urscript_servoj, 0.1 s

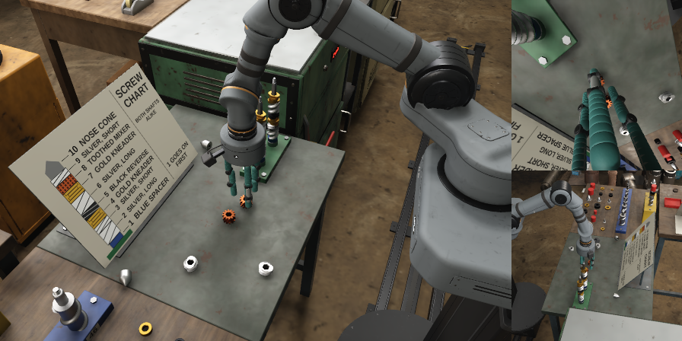R joints 47 -54 56 106 -5 21 89, 525 -72 42, -1 0 -100, -100 -3 1, 47. Torso joints 820. Base. Camera 265 612 841, 23 -67 -70, -95 -32 -1
servoj([0.8186, -0.9346, 0.9804, 1.8493, -0.0813, 0.3725, 1.5550])
rq_move(161)
set_torso([0.820])
set_base([0.000, 0.000, 0.0000])

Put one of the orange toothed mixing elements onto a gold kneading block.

servoj([0.8185, -0.9336, 1.0138, 1.8393, -0.0729, 0.3461, 1.5592])
